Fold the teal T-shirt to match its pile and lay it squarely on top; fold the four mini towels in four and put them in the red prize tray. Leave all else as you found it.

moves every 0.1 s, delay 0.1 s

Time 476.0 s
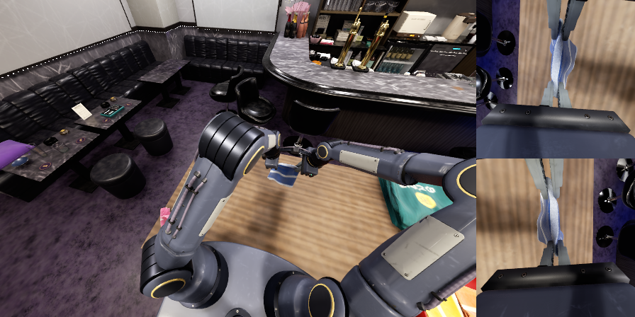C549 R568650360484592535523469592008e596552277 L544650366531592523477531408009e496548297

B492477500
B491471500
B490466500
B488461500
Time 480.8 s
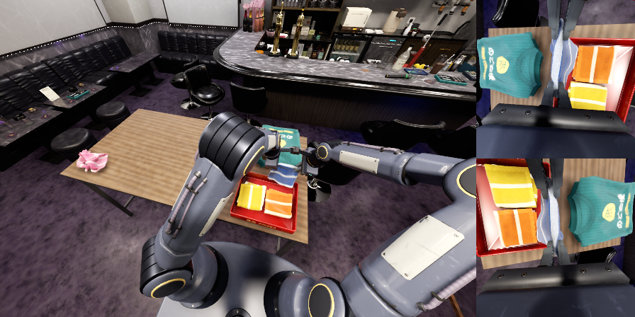C549 R568651360485592536523468592008e596552277 L544651366531592524477532408008e496548298

R502513498506501499500 L503514499506501499500
R503515497506500499500 L502515497506500498500
R502516496507500498500 L502515496507500498500
R502515496508501498500 L501514495508500498500
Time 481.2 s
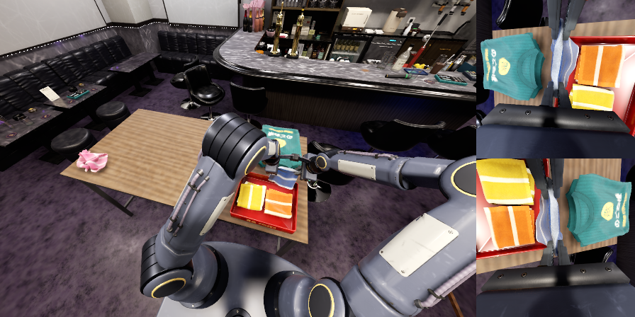C549 R569656360486589542523461589008e596552278 L545656366533589531478539411008e497549299

R501514495508501498500 L500514495508500498500
R500514495508500498500 L499514495508500498500
R499515494507500498500 L499514494507500498500
R497513491507500498500 L498513492507500498500
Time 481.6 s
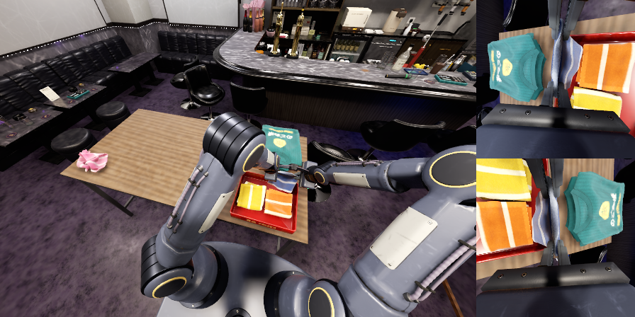C549 R569663358488585552522451585008e590551281 L546663364535585540478549415008e497550301

R496511489506500498500 L496511490506500498500
R496509488506500498500 L496510488506500499500
R498509488505500498500 L496509487505500499500
R498509487504500498500 L497510486505500499500
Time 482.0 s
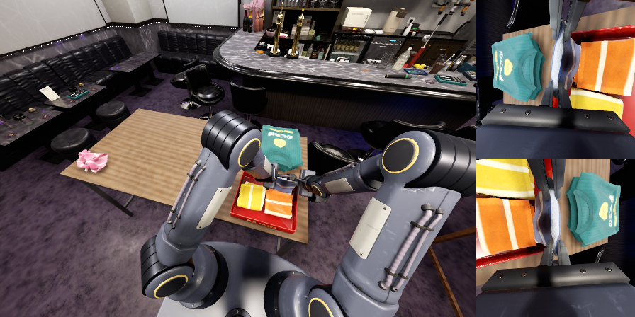C549 R568668354490581558521445581008e574548288 L545667360536581546480555419008e496552305

R497509486504500499500 L496510486504500499500
R496509486504500499500 L496509486504500499500e497505510
R496508486504500499500 L496508486503500499500e498505509
R496508486 L495508486502500499500e501506507
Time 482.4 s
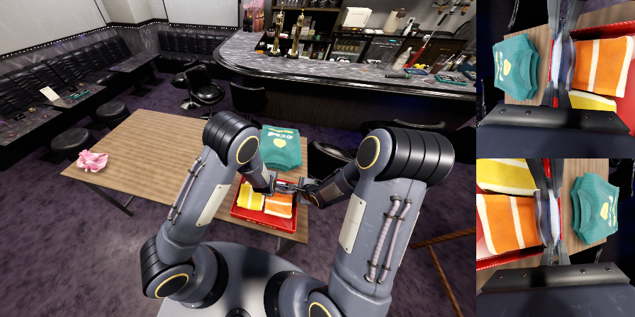C549 R567672348491578562519440578008e566550293 L544672354537578550480560422008e495554308

R496509485 L496509485
R496510485 L496510485
R496511485499500500500 L496510486500500500500
R496511486 L496511486499500500500
